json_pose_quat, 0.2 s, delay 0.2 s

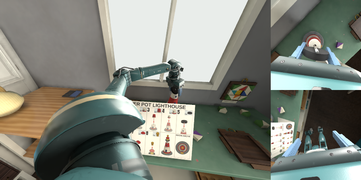R 403 -105 442, 0 0 -100, 0 -100 0, 110. L 551 456 238, 34 0 -94, 3 -100 1, 67. Base. Head 65 31. Camera 67 82 582, 36 78 -52, 91 -42 0
{"right": {"position": [0.403, -0.105, 0.442], "rotation": [0.000, -1.000, 0.000, 0.000], "gripper": 0.110}, "left": {"position": [0.551, 0.456, 0.238], "rotation": [0.004, 0.985, 0.013, 0.171], "gripper": 0.067}, "base": [0.000, 0.000, 0.000], "head": [1.141, 0.546]}

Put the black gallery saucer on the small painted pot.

{"left": {"position": [0.538, 0.461, 0.257], "rotation": [-0.001, 0.988, 0.038, 0.149], "gripper": 0.062}}
